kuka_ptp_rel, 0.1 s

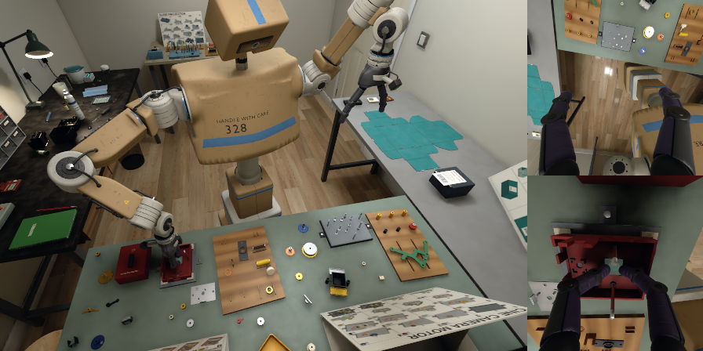R joints 84 61 -122 114 -56 -17 -29, 272 -382 27, 0 0 -100, -98 21 0, 12, tips 0 -15 145, 0 13 146. L joints 165 28 -129 106 -84 61 -122, 297 280 478, 0 0 -100, 0 -100 0, 126, tips 0 75 146, 0 -74 147. Torso joints 587. Base. Camera 791 -257 888, -65 27 -71, 40 92 -1

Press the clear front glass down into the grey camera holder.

R: PTP_REL {A1 -0.07, A2 -0.02, A3 -0.01, A4 -0.05, A5 0.07, A6 -0.03, A7 -0.05}
R: GRIP(16.7)
R: SET_index({index_x 0.0, index_y 1.0, index_z 0.2})
